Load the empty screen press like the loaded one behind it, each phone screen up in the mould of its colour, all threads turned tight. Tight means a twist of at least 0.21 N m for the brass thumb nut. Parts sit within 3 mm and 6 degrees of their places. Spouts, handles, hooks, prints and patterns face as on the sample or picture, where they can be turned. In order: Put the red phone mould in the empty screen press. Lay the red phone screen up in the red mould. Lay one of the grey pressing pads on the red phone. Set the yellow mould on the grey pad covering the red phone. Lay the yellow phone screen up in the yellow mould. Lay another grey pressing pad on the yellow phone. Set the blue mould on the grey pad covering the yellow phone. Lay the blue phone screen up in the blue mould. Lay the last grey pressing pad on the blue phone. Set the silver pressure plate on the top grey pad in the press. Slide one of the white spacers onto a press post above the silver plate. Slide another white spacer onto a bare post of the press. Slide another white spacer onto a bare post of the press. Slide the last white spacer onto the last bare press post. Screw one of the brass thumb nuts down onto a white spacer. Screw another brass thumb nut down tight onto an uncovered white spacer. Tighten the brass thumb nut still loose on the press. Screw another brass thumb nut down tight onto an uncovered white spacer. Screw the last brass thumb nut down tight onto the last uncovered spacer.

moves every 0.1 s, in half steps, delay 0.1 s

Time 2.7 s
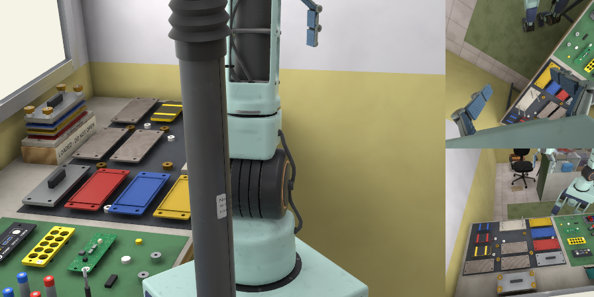C524 R525601588500600500416500446138e509531502

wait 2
Re489500503
hold
Re484500504
hold
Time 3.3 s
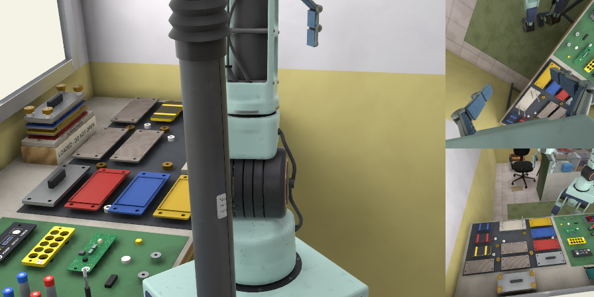C524 R525601588499600500416500446138e508531502

Re482500505
hold
Re480502504
Re477502506
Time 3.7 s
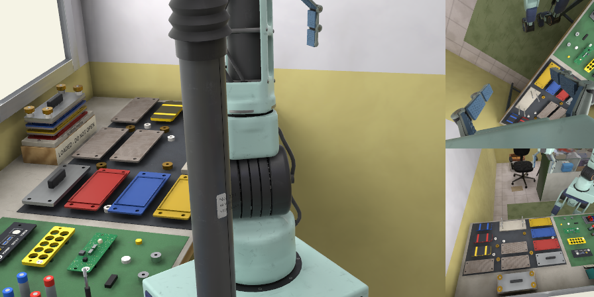C524 R524601588499600500416499446138e505531503

Re479502506
Re481502507
Re479504508
Re477504507
